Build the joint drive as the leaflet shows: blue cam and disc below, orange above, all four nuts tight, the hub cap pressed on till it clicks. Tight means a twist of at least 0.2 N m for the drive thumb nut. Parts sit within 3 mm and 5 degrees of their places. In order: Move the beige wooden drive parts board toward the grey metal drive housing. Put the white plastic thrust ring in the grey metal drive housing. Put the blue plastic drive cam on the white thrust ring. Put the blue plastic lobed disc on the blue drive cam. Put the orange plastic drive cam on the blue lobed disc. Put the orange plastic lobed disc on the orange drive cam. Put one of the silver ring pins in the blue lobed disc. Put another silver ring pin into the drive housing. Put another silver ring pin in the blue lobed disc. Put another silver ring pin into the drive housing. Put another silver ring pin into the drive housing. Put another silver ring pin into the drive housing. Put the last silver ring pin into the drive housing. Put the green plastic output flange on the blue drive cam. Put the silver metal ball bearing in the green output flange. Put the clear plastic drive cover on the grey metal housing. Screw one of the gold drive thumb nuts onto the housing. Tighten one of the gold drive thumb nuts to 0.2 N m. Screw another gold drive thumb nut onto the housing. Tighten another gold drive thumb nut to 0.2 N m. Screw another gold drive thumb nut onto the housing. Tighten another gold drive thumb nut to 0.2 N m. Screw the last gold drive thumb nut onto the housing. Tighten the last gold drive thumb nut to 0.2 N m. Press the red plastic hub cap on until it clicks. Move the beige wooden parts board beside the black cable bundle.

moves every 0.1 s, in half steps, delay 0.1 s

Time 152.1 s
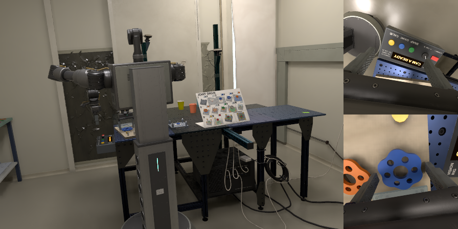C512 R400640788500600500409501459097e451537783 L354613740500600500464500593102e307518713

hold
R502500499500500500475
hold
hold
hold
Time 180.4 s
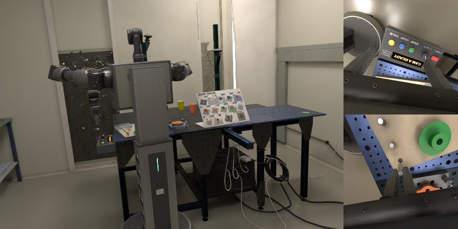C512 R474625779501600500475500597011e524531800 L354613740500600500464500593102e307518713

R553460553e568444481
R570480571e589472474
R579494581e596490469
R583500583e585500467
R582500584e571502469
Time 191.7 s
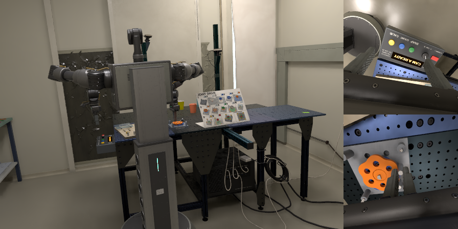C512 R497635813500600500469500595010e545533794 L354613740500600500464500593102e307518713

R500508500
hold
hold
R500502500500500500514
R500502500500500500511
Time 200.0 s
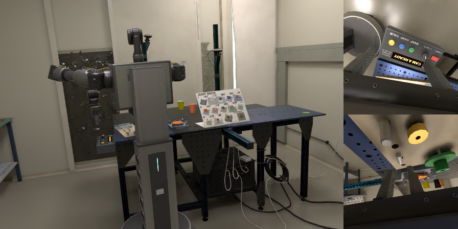C512 R460635772566570526464500593027e440536774 L354613740500600500464500593102e307518713

R502528499
R502518499
R500510500
hold
hold
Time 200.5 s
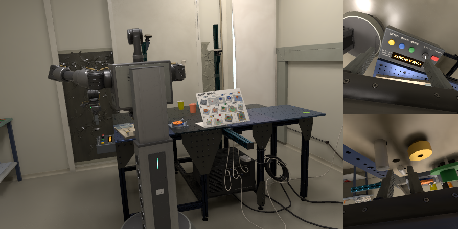C512 R460641772568570521470500595027e441542774 L354613740500600500464500593102e307518713

hold
R500500500501500502473
hold
hold
hold
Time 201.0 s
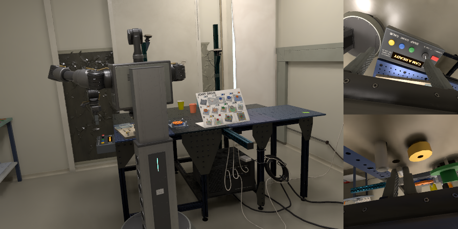C512 R460641772567571522470499595011e441542774 L354613740500600500464500593102e307518713

hold
hold
R500490500
R500474500
R500452500498500501500
R500432500497500507500e515428521
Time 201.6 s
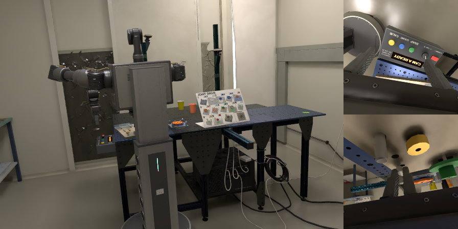C512 R460638772567571522470499595011e441540775 L354613740500600500464500593102e307518713

R502436503492500520500
R501458509485502538500
R498482511481502553500
R496498512480500558500
R495504511480500558500e657484573
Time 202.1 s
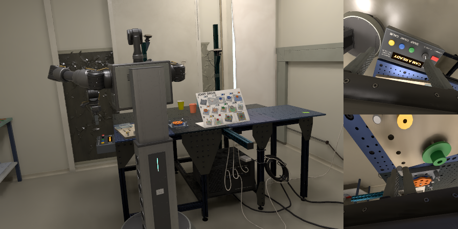C512 R459627774543589514470500595011e458521788 L354613740500600500464500593102e307518712

R494504512480500558500e678508565
R494502512480500558500e692524550
R495502511480500558500e698534531
R495502511480500558500e695540509
R494500512481500560500
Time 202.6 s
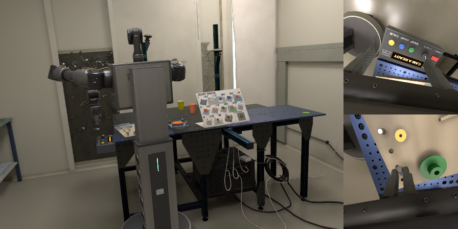C512 R458627777492600497470500595011e503522801 L354613740500600500464500593102e307518713

R494498512481500560500
R495496511480502558500
R496504512480502558500
R496514512482500554500
R500526510488500543500
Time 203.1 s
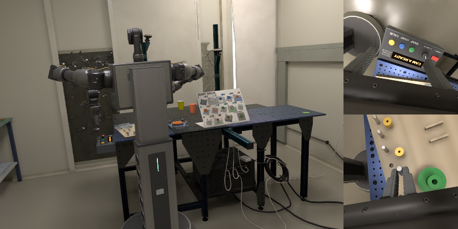C512 R456627780444581482470501595011e546537793 L354613740500600500464500593102e307518713

R502538506495500523500
R501540502497500510500e501530494
R499530498e491518501
R499518498e494508502
Re498502501
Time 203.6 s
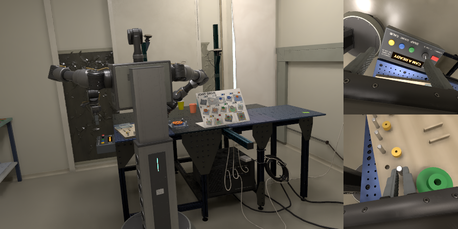C512 R456635781432571478470500595011e553547788 L354613740500600500464500593102e307518713

hold
hold
hold
R500500500500500503500
R500502500499500508500
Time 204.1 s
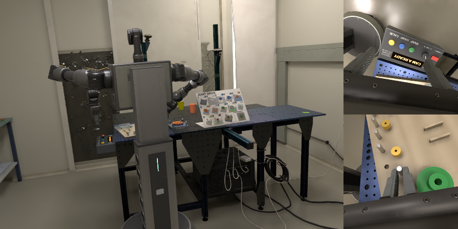C512 R456635781432571479470500595011e553548788 L354613740500600500464500593102e307518713

R500504500498500511500
R497506500500500510500
R497508500500500507500
R498508501
R500508500
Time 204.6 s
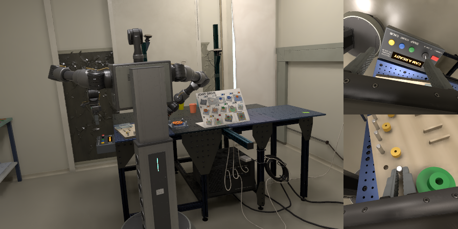C512 R456637781427565478470498595011e554551787 L354613740500600500464500593102e307518713

hold
R500500500
hold
hold
hold
hold
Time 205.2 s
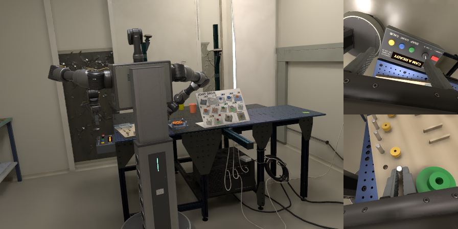C512 R456637781427565478470498595011e554551786 L354613740500600500464500593102e307518713

hold
R500500497500500500516
hold
hold
hold
R501496502
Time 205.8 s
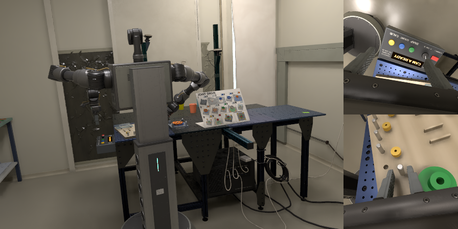C512 R456637781427565478470498595027e554551786 L354613740500600500464500593102e307518713

R507488503
R513476505
R522464507
R521450505501500494500
R508440501504500485500
